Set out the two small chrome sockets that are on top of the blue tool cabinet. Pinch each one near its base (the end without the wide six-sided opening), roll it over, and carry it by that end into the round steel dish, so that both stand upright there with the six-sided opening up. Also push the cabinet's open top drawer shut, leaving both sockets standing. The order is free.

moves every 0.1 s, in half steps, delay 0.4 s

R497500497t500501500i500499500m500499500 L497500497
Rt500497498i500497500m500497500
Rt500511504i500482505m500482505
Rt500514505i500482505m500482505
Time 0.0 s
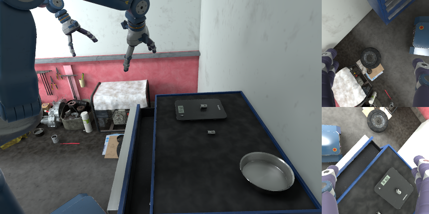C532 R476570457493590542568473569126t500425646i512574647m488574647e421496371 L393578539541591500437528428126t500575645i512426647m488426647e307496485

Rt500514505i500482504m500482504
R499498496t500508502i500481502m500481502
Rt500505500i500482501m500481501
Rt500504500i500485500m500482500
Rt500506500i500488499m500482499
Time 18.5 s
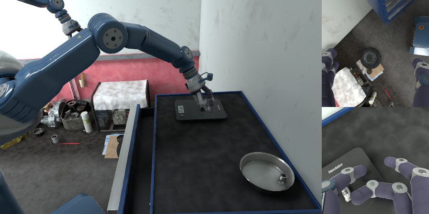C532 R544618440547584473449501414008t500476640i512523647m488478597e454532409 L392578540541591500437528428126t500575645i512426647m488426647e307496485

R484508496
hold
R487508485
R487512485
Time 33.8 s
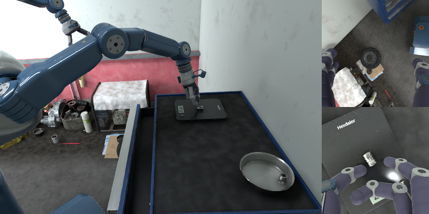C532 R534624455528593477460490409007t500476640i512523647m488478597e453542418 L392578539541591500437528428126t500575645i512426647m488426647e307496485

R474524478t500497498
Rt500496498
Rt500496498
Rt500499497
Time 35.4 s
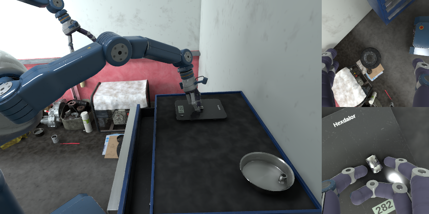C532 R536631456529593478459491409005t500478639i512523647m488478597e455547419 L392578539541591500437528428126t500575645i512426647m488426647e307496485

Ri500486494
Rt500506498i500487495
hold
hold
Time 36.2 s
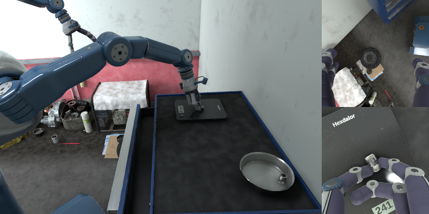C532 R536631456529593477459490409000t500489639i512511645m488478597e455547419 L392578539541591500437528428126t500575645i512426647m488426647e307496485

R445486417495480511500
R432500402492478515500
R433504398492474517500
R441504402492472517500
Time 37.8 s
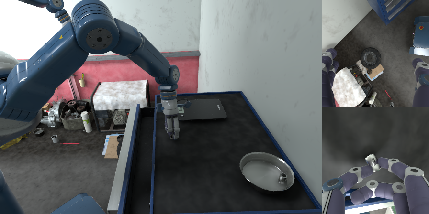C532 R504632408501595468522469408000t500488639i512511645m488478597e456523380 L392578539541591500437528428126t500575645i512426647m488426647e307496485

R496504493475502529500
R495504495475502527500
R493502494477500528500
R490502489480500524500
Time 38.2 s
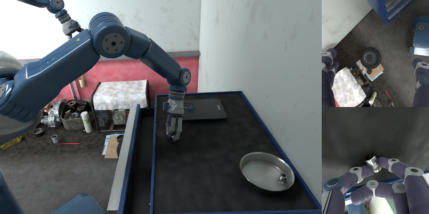C532 R504633408484587454529459413000t500489639i512511645m488478597e459532395 L392578540541591500437528428126t500575645i512426647m488426647e307496485

R488502489483500519500
R487502487
hold
hold
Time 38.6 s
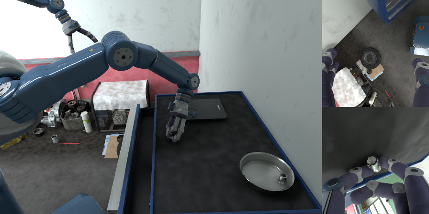C532 R503634408465571439539453421000t500489639i512511645m488478597e462547405 L393578540541591500437528428126t500575645i512426647m488426647e307496485

hold
R503482480500504492500
R517460473505506481500
R533450463509508471500
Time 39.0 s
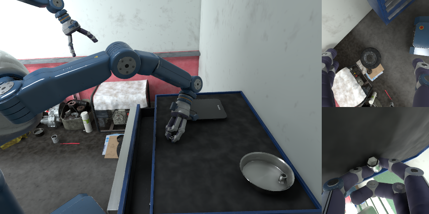C532 R503634408459565435543451424000t500490639i512511646m488478597e463553408 L392578539541591500437528428126t500575645i512426647m488426647e307495485

R543452455510510465500
R553460451511510461500
R557468450513510462500
R557474450513510464500
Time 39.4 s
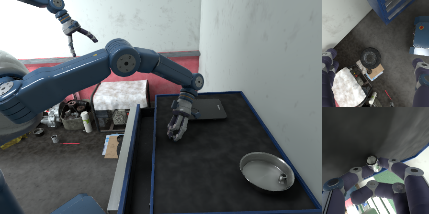C532 R505632408461567437540450423000t500489639i512511646m488478597e463549405 L393578540541591500437528428126t500575645i512426647m488426647e307496485

R553478451513510464500
R550482452511510463500
R548484454511510463500
R548486454513510464500
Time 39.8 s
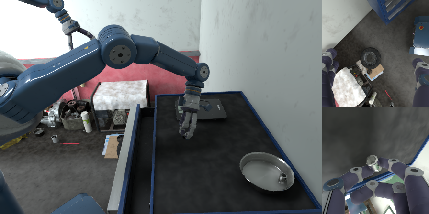C532 R517623399477581446520450416000t500489639i512511646m488478597e463538393 L392578539541591500437528428126t500575645i512426647m488426647e307496485

R548488454513510464500
R546490453513510464500
R548490454511510463500
R546492453511510463500
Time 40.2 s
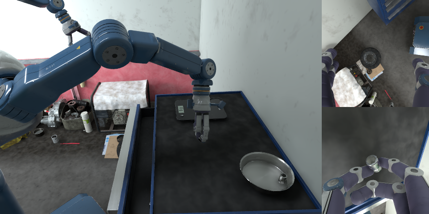C532 R528621392493588454504454411000t500489639i512511646m488478597e462533380 L393578539541591500437528428126t500575645i512426647m488426647e307496485

R546496451513510462500
R544498451513510464500
R544498451513510464500
R544500453513510464500
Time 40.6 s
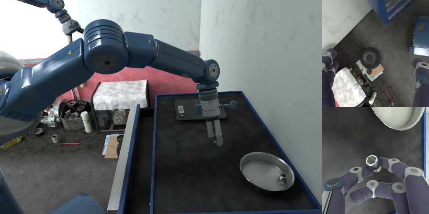C532 R541619383516591463485465407000t500489639i512511646m488478597e462532367 L393578539541591500437528428126t500575645i512426647m488426647e307496485

R544502453513510464500
R544504453513510464500
R544504453511512463500
R544504453511512463500
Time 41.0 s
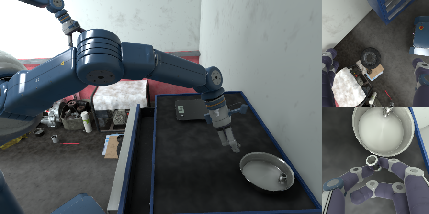C532 R553619375538587470471480406000t500489639i512511646m488478597e461536355 L393578539541591500437528428126t500575645i512426647m488426647e307496485

R541506454513510464500
R532504460511506472500
R519500470507504479500
R505498479503504488500
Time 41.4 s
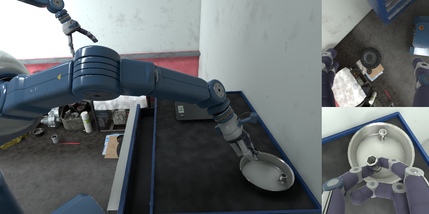C532 R565620367557578474461497408000t500489639i512511646m488478597e461542348 L393578539541591500437528428126t500575645i512426647m488426647e307496485

hold
R488494491
hold
hold
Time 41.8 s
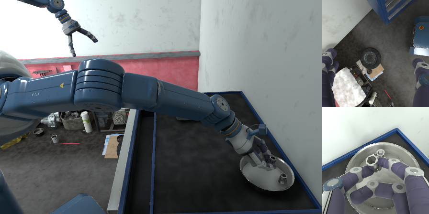C532 R575622361571566476458513410000t500489639i512511646m488478597e462547345 L393578539541591500437528428126t500575645i512426647m488426647e307496485

hold
hold
R490494489
hold
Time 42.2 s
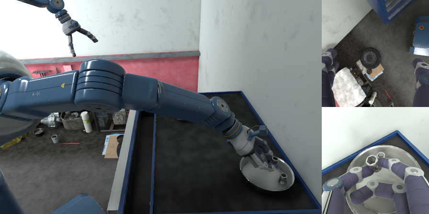C532 R575622361572565476457514411000t500489639i512511646m488478597e462547345 L393578539541591500437528428126t500575645i512426647m488426647e307496485

hold
hold
R486514489499502504500
R486530489498502508500
R488536491498500510500
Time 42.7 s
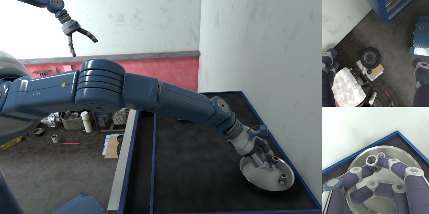C532 R576622361572565476457514411000t500489639i512511646m488478597e462547346 L393578540541591500437528428126t500575645i512426647m488426647e307496485

R487532493498500508500
R486524491
R486516491
R486506489
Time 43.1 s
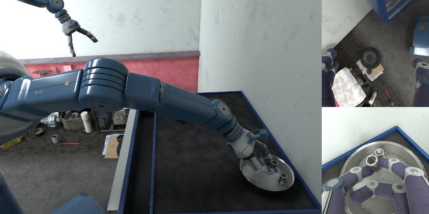C532 R575625360570567475456512411000t500489639i512511646m488478597e463548348 L392578539541591500437528428126t500575645i512426647m488426647e307496485

hold
hold
hold
Rt500486502i500508499
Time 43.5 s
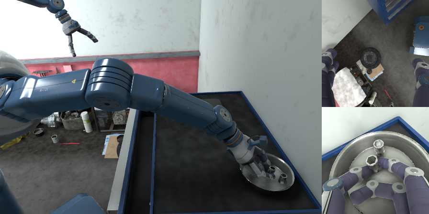C532 R575632360568569475456510411000t500489639i512511646m488478597e465549352 L393578539541591500437528428126t500575645i512426647m488426647e307496485

Rt500489500i500507499
Rt500490499i500507498
Rt500491498i500511501
Rt500495500i500507502
Rt500498501
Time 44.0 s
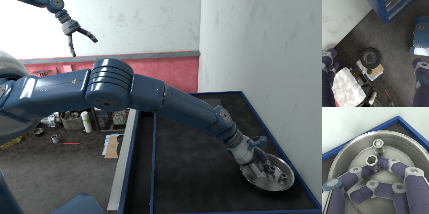C532 R575632360568569475456511411000t500487639i512511645m488478597e465550352 L392578539541591500437528428126t500575645i512426647m488426647e307496485

Rt500501501i500501501
Rt500502501i500499501
hold
hold
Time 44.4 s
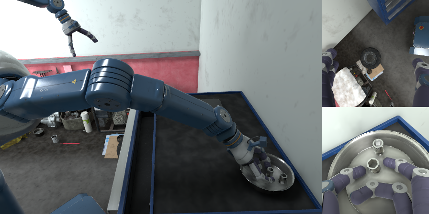C532 R575632360568569475456511411009t500475638i512522645m488478597e465550352 L393578539541591500437528428126t500575645i512426647m488426647e307496485

R485470492
R481446495500500502500
R455442510500498510500
R424454527500496518500
R407466540498494524500
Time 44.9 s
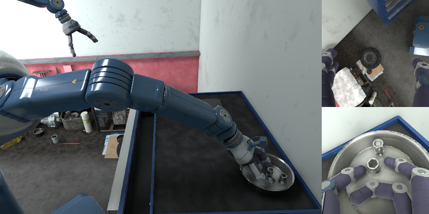C532 R575632360568569475456510411007t500476640i512523647m488478597e465550352 L393578539541591500437528428126t500575645i512426647m488426647e307496485

R399474544498494526500
R395482543499494529500
R396486541499492529500
R392488539499492529500
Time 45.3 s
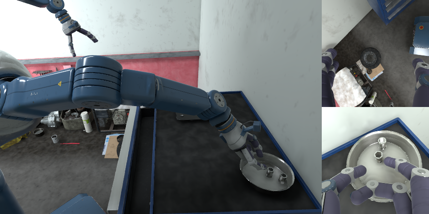C532 R567622367563574477458508409007t500476640i512523647m488478597e461545345 L392578539541591500437528428126t500575645i512426647m488426647e307496485

R391492536499492529500
R389496534499494529500
R390500532498494528500
R388502531498492528500
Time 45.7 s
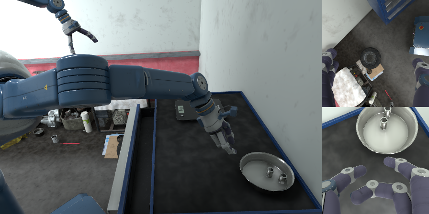C532 R548619379550584480464500407007t500476640i512523647m488478597e456541339 L393578540541591500437528428126t500575645i512426647m488426647e307496485

R388506529499492529500
R391510526499494529500
R389512526499494529500
R387514525500494527500
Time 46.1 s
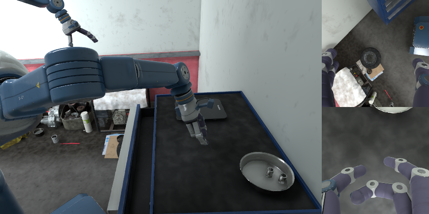C532 R527618389536592482470493405007t500476640i512523647m488478597e454537337 L393578539541591500437528428126t500575645i512426647m488426647e307496485

R388518523500494527500
R391520520500494527500
R391522518500494527500
R391524518500494525500
